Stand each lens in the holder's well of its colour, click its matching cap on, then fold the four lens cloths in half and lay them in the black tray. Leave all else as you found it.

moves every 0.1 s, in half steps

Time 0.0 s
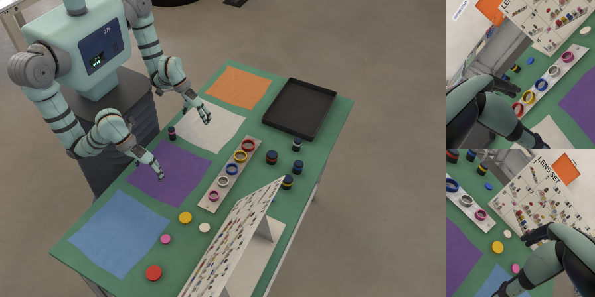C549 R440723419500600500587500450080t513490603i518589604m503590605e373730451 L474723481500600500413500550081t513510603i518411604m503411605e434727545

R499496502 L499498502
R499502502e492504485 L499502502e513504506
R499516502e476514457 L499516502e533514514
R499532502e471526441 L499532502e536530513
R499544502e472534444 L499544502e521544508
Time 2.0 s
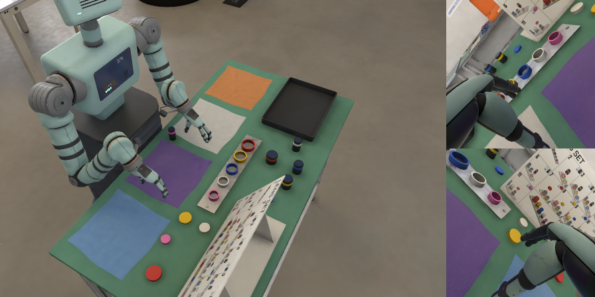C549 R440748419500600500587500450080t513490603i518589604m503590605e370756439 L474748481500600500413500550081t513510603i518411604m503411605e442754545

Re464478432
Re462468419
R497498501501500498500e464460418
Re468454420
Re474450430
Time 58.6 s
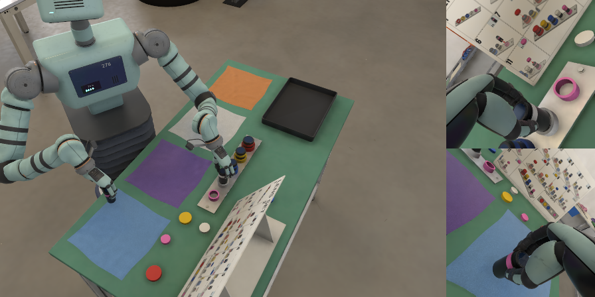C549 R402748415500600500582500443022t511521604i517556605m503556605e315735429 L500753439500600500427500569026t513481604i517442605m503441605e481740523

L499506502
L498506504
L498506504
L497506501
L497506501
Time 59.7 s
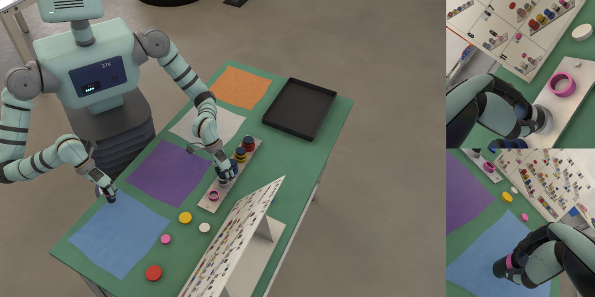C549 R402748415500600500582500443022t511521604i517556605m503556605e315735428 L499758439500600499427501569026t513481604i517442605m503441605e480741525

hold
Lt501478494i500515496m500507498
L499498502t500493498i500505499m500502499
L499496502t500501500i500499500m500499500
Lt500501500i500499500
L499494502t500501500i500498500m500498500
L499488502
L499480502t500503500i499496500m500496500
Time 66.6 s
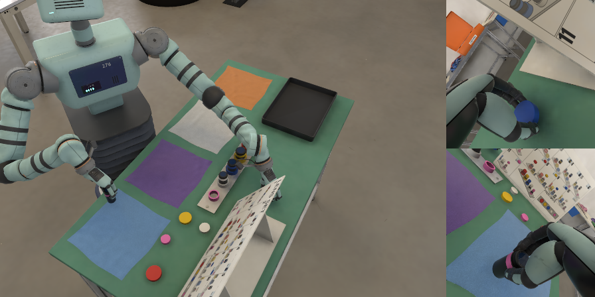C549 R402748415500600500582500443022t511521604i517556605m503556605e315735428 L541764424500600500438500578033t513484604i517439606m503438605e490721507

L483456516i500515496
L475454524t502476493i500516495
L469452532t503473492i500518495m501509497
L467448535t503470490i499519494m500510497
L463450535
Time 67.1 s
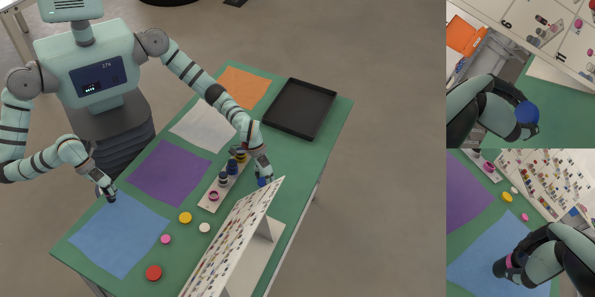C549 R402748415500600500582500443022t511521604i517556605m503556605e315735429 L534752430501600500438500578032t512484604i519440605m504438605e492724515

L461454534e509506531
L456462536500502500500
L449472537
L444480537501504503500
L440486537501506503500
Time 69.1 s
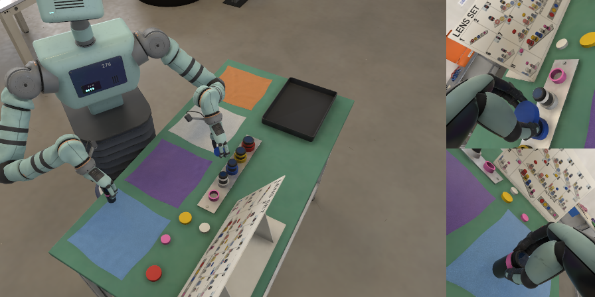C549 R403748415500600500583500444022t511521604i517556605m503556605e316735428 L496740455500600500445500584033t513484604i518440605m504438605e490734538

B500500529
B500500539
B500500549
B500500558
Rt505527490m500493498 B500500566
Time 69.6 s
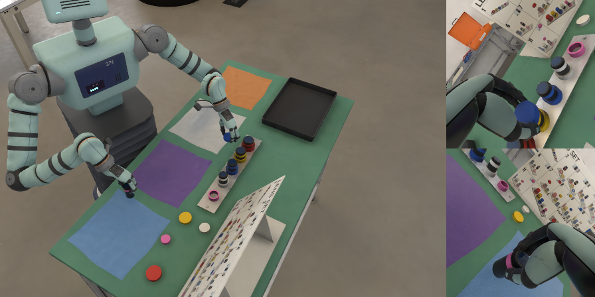C549 R418748420500600500590500456022t511521604i517556605m503556605e332735420 L505740472500600500434500575033t513484604i518440605m504438605e486734556

B500500572
B500500575
B500500576
B500500576
B500500574
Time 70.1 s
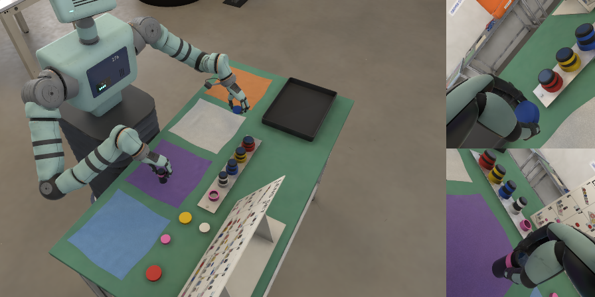C549 R448748437500600500599500485022t513521604i517556605m502556605e364735412 L514740514500600500415500552033t513484604i518440605m504438605e473734586

B500500570
B500500564
Rt502527490m501494498 B500500556
B500500547
B500500537
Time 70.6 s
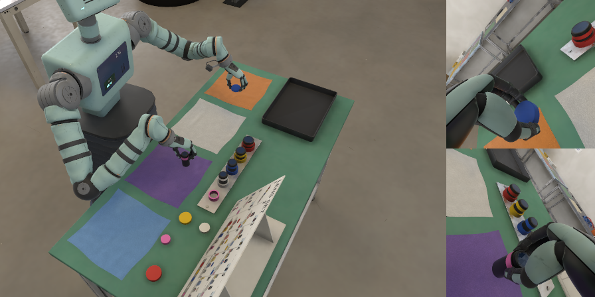C549 R465748456500600500600500509022t512521604i517556605m502556605e390735412 L513740546500600500405500531033t513484604i518440605m504438605e456734606

B500500526
B500500513
hold
hold
hold
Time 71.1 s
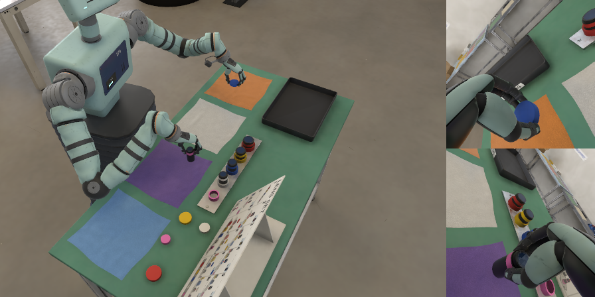C549 R469748461500600500599500513022t512521604i517556605m502556605e395735413 L512740552500600500403500526033t513484604i518440605m504438605e452734610

hold
hold
R500496496500502500500
R506496487500504500500
R514498476500508500500
R519498465500512500500
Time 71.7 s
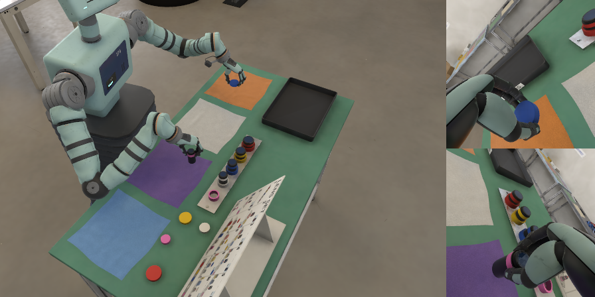C549 R470748458500600500599500510022t512521604i517556605m502556605e395734412 L512740552500600500404500526033t513484604i518440605m504438605e452734610

R524498456500516500500
R527496449499518497500
R531496446499520497500
R532498444500520500500
R531498446500520500500
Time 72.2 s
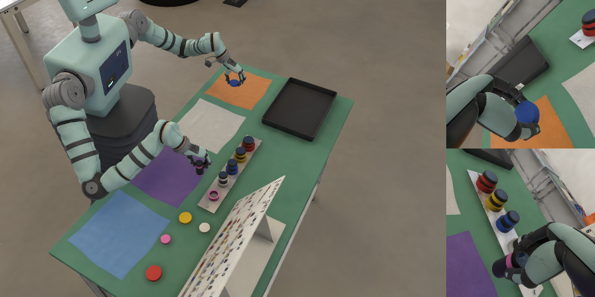C549 R479748444500600501600500493022t512521604i517556605m502556605e396732410 L512740552500600500404500526033t513484604i518440605m504438605e452734610

R531496446498520499500
R531496446498520499500
R529498445498520499500
R526500451499518497500
R523500458499516497500
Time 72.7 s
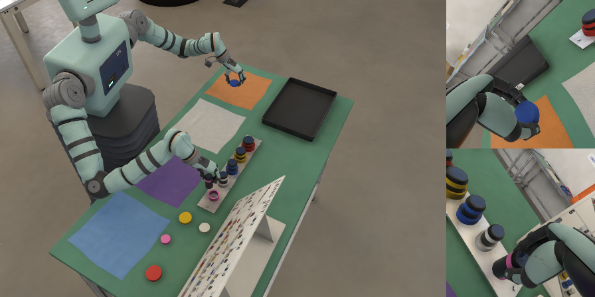C549 R488748429500600500597500475022t512521604i517556605m502556605e400729410 L512740552500600500404500526033t513484604i518440605m504438605e452734610

R517504470500510500500
R511506481500506500500
R505508489498504499500
R499508497
R497506501
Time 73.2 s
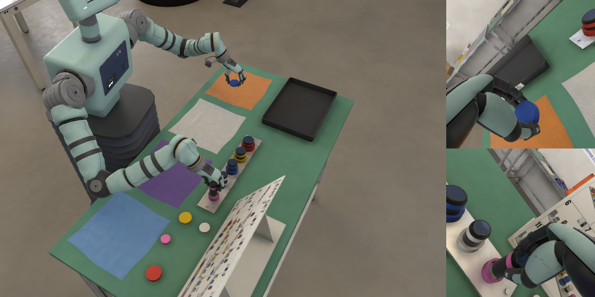C549 R491751424500600500595500469022t512521604i517556605m502556605e401729410 L512740552500600500404500526033t513484604i518440605m504438605e452734610

hold
hold
R497498501
hold
hold
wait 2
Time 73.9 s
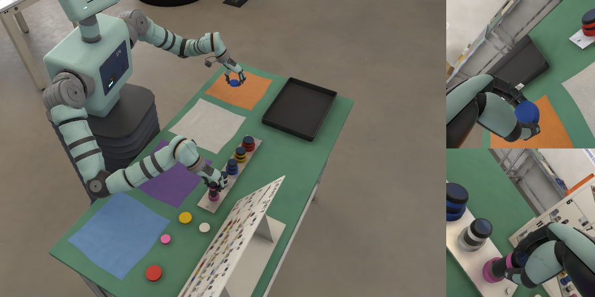C549 R491752424500600500595500469022t512521604i517556605m502556605e401729410 L512740552500600500404500526033t513484604i518440605m504438605e452734610

R499500502
R499502502t502527490
R497504501
R497506501
R497508501
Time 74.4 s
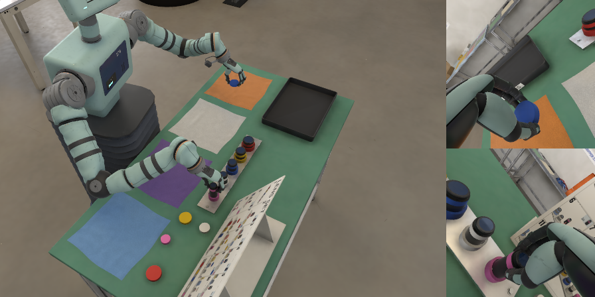C549 R491754424500600500595500469022t511522604i517556605m502556605e400730411 L512740552500600500404500526033t513484604i518440605m504438605e452734610

R497508501
R499508502m501492497
R499508502
R498508499
R498506499
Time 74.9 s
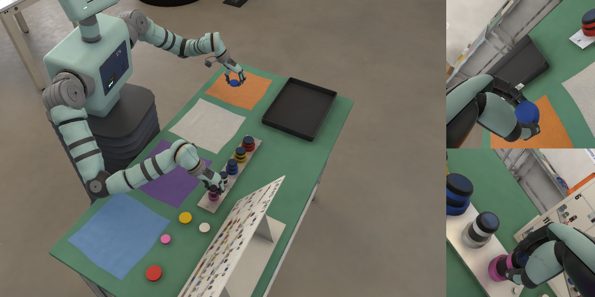C549 R491757424500600500595500469022t510522604i517556605m502556605e400731411 L512740552500600500404500526033t513484604i518440605m504438605e452734610

R497504501
R497502501
hold
R497500501502500501500
hold
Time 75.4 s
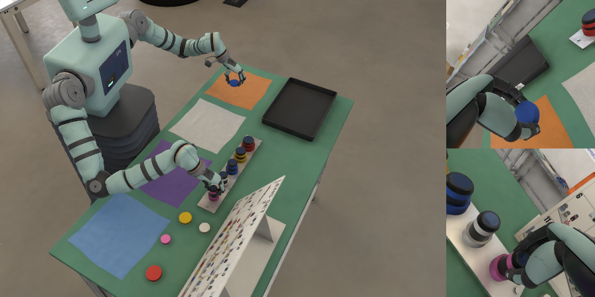C549 R491758424500600500595500469022t510522604i517556605m502556605e399731412 L512740552500600500404500526033t513484604i518440605m504438605e452734610

hold
Rt503521494i500485495m501494498
R497498501t501507499i500495499m500498500 Lt501478494m501507498
Rt500499500i500501500m500501500
R498496499
R498494499m500501500
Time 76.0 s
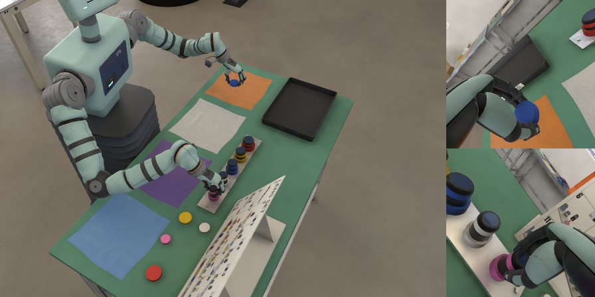C549 R491757424500600501595500469026t510519604i517558605m502558605e399731411 L512740552500600500404500526033t513484604i518440605m504438605e452734610

R497488501
R497478501t500497500i499503500m500504500
R498470499t501496500i500504500
R496466498t502490500i500510500m501510500
R493466492500502500500t502497500i501503500m501503500
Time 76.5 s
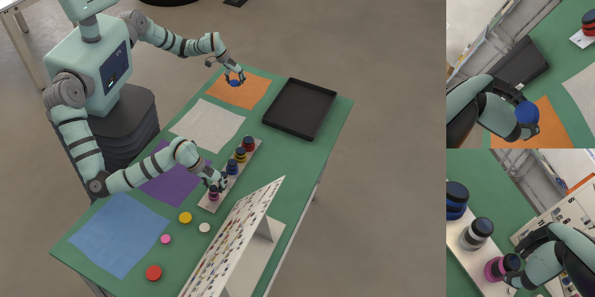C549 R491752424500600501595500469034t511516604i517563605m502563605e401729410 L512740552500600500404500526033t513484604i518440605m504438605e452734610

R484474479t501495500i500507500m501506500
R473482465500504500500t501499500i500502500m501502500
R464494451500506500500t501493500i500508500m500508500
R458502440500508500500t501498500i500501500m500502500
R454506435500508500500t500493500i500506500m500506500e451500483
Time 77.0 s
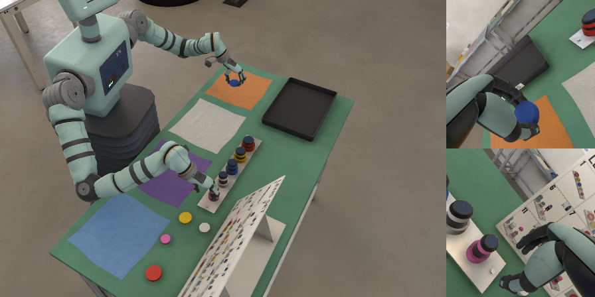C549 R484749413500600501593500464049t513509604i517571605m503571605e393727405 L512740552500600500404500526033t513484604i518440605m504438605e452734610

R454506435498508499500t500498500i500501500m500501500
R454508435497508501500t500495500i500504500m500504500
R454508435499508502500t500498500m500502500
R454506435500508500500t500497500i500503500m500503500
R454506435500508500500t500498500
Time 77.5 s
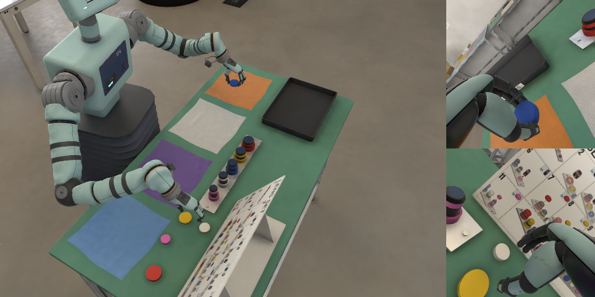C549 R472752394500600501591500458057t512505604i517574606m503574605e378725400 L512740552500600500404500526033t513484604i518440605m504438605e452734610

R455506433500508500500t500497500i500502500m500503500
R456506434498506499500i500502500
R455506436498506499500t500498500i500502500m500502500
R453506437499508502500t500498500i500503500m500502500
R453506437499508502500t500498500i500502500e471494499 Lt503478495
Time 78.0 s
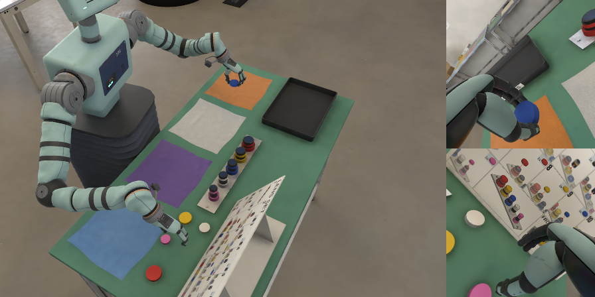C549 R460755376500600500588500452063t512502604i518577606m503577605e367722397 L512740552500600500404500526033t513484604i518440605m504438605e452734610

R455506436498508499500t500498500i500502500m500502500
R455506436498508499500t500498500
R455506438499508502500t500498500i500501500m500502500
R460508445500508500500i500501500
R468510456498506499500
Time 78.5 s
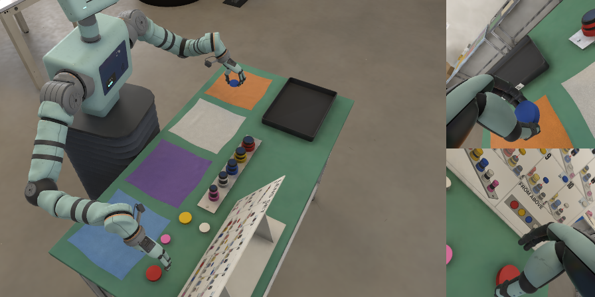C549 R449757358500600501584500445068t512499604i518579606m503580605e360720397 L512740552500600500404500526033t514485605i518440605m504438605e452734610

R476516471
R486518484499502502500
R495518493500502500500
R498516499
R498510504
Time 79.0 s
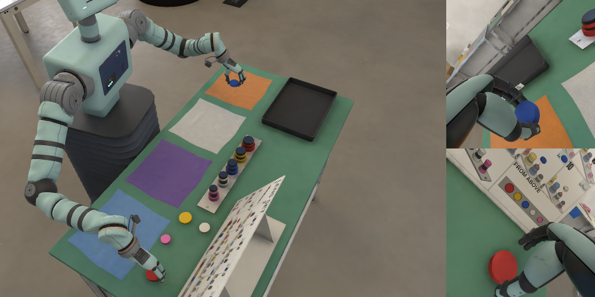C549 R446763353500600500583500444069t512499604i518580606m503580605e360721398 L512740552500600500404500526033t514485605i518440605m504438605e452734610

R498504504
R499500502
hold
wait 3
R501496503
hold
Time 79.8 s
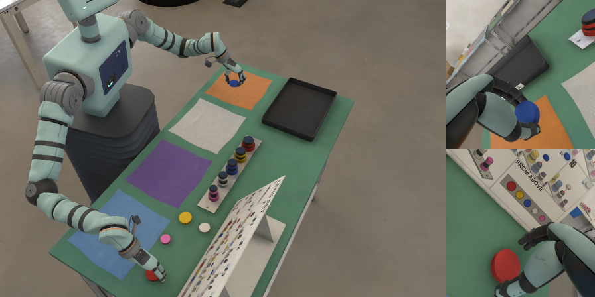C549 R446764353500600500583500444069t512499604i518580606m503580605e360722398 L512740552500600500404500526033t514485605i518440605m504438605e452734610

hold
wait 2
R498500504t500501500i500501500
R498506504t500505501i500498500m500499500
R499510502t500502500i500499500m500498500
R499512502t500505500i500498500
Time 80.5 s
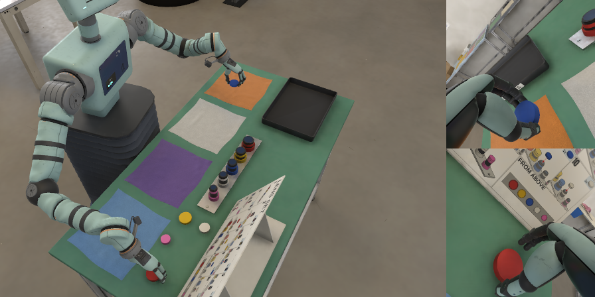C549 R446766353500600500583500444065t512501605i518579606m503579605e360723399 L512740552500600500404500526033t514485605i518440605m504438605e452734610

R498512504t501513500i500493501m500495500
R498508504t500499500i500499500m501500500
R499504502t500508500i500494500m500496500
Rt500494500i500501499m500499500
Rm500499500
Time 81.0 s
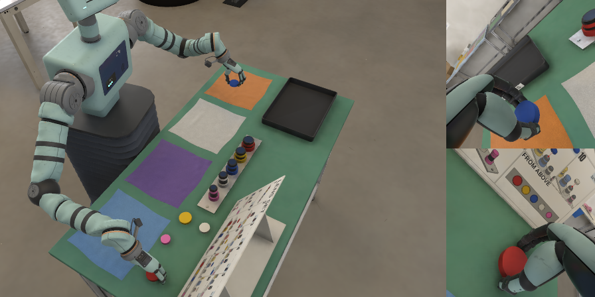C549 R446769353500600500583500444054t513508605i518574606m503576605e361724399 L512740552500600500404500526033t514485605i518440605m504438605e452734610

Rt500499500i500500499m500498500
Ri500495500m500495500
Rt500502499
Rt500502499i500494500m500495500
Rt500503500i500495500m500495500
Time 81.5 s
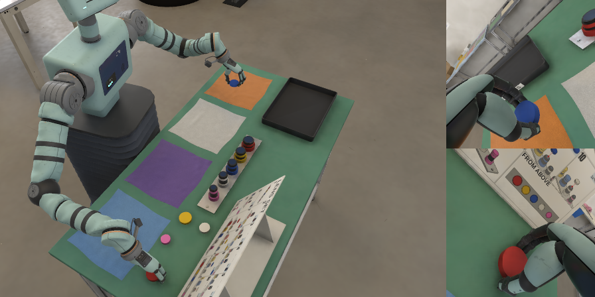C549 R446769353500600500583500444051t513507604i518570605m503571605e361724399 L512740552500600500404500526033t514485605i518440605m504438605e452734610

Rt500505500i500495500m500495500
Rt500505500i500495500m500495500
Rt499500500i500495500m500495500
Rt500505500i500497500m500498500
Rt501517498i500491499m500496499
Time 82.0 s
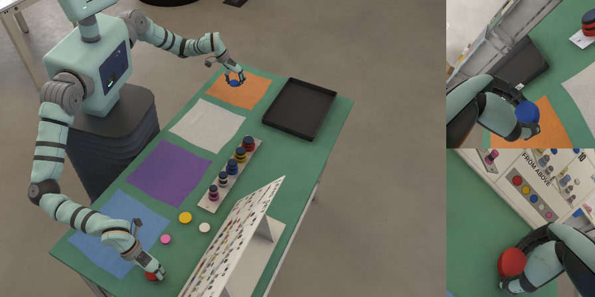C549 R446769353500600500583500444045t512508605i518565605m503565606e361724399 L512740552500600500404500526033t514485605i518440605m504438605e452734610

Rt502530494i500485497m500493498
Rt503531492i499482495m500491497
Rt502531492i499479495m500487497
Rt502527493i499481495m501488497
Rt501521496i500485497m501490498
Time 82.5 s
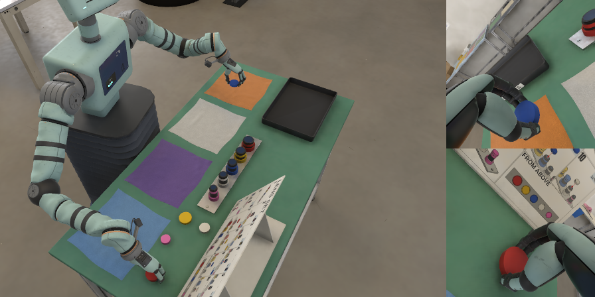C549 R446769353500600500583500444040t513512605i518564605m503565605e361724399 L512740552500600500404500526033t514485605i518440605m504438605e452734610

hold
hold
R499492502
R499488502
R499480502
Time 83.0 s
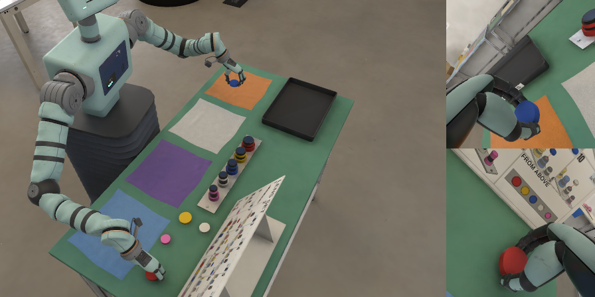C549 R446768353500600500583500444041t513511605i518564605m503565605e361724399 L512740552500600500404500526033t514485605i518440605m504438605e452734610

R500474504 Lt501478494
R504466511
R508460520
R515456529
R522454537
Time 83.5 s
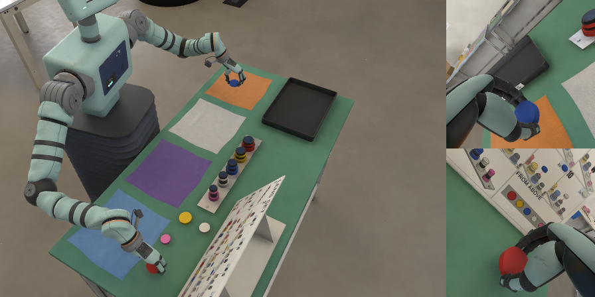C549 R448759357500600500583500444041t513511605i518564605m503565605e360720397 L512740552500600500403500526033t513484604i518440605m504438605e452734610

R526454542t502526494i499484496e516496494
R527454544t503529493i499482496m500489497
R527456549t503531492i498480495m500488497
R528460552500498500500
R533470556500496500500m501488497
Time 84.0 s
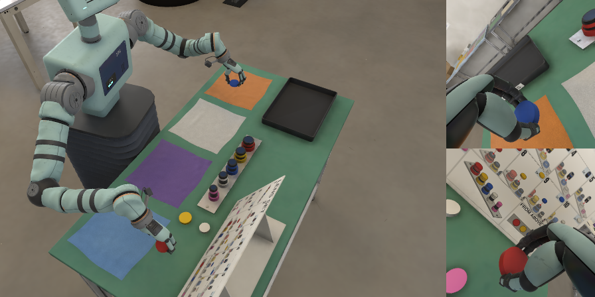C549 R456748370500600500583500444040t513511605i517564605m503565605e364718396 L512740552500600500403500526033t513484604i518440605m504438605e452734610

R537480560500494500500t502531491
R539490566500492500500
R542496569503490499500
R544498570503490499500
R543496572500490500500
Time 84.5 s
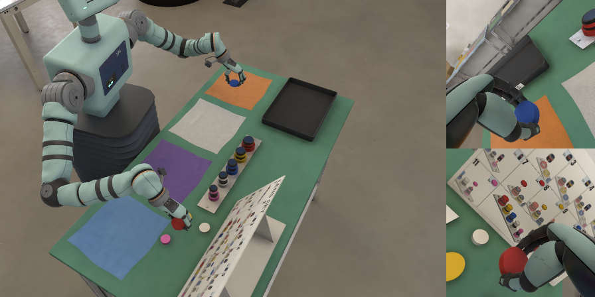C549 R467746388500600500587500450040t514512604i517564605m503565605e374720396 L512740552500600500403500526033t513484604i518440605m504438605e452734610

R541496571500490500500e548520515
R541498571501490498500
R542498569501492498500
R542498569500492500500t501528493i500482496m501489497
R542498569500490500500t501531492i500480495m501488497
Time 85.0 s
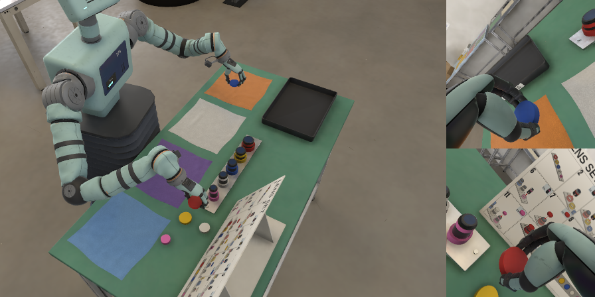C549 R479746407500600500591500458040t514512604i517564605m503565605e388724401 L512740552500600500403500526033t513484604i518440605m504438605e452734610

R542498569501490498500
R542498569501490498500
R541498571500490500500
R542498569500492500500
R542498569501492498500
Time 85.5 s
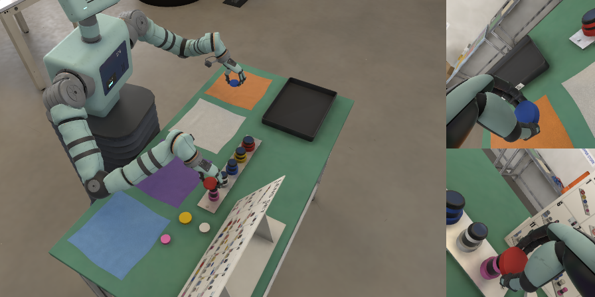C549 R490747427500600500594500466040t513512604i518564605m503565606e402727409 L512740552500600500403500526033t513484604i518440605m504438605e452734610

R542498569501490498500
R542498569501490498500t501524495i499485497m501490497
R541496571501490498500
R541496571501490498500t501527494i499483496
R540498568500492500500t502530492i499481495m500489496
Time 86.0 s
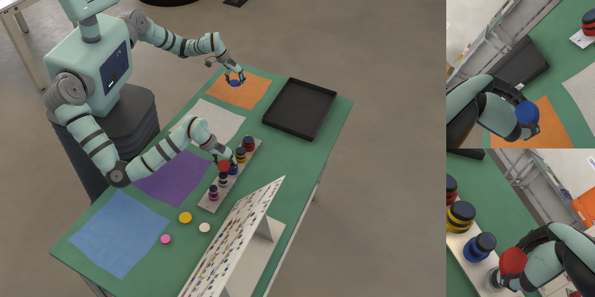C549 R502747446501600500597499475040t513511604i518564605m504565605e416727420 L512740552500600500403500526033t513484604i518440605m504438605e452734610

R541498567500492500500t502532492i499480495m500488497
R542498569501490498500
R542498569499490497500
R540496568499490497500
R540496568501490498500
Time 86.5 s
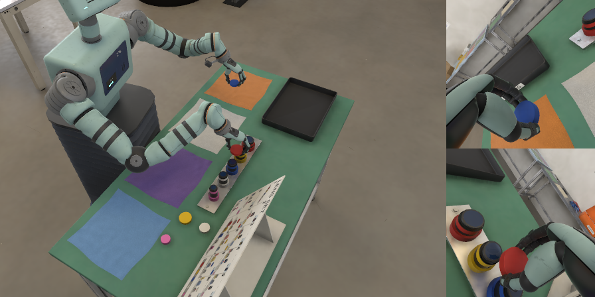C549 R514747466500600499599499484040t513512604i517564605m503565605e429724433 L512740552500600500403500526033t513484604i518440605m504438605e452734610

R542498569501490498500
R541498567501492498500
R536498560501492498500
R529502550501494498500
R519506534501496498500
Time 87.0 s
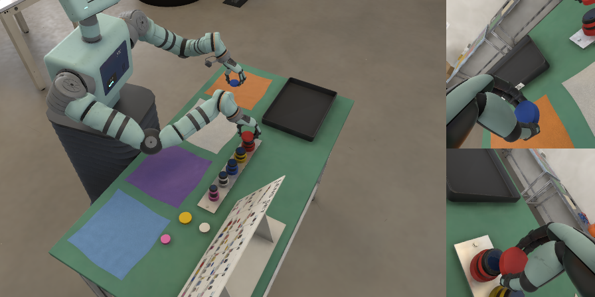C549 R525748483500600499600500491040t513512604i517564605m503565605e438717447 L512740553500600500403500526033t513484604i518440605m504438605e452734610

R511510519502496496500
R504514506t502528493i499482496m501489497
R497516501t501522495i500486497m501491497
R496516498
R496514498
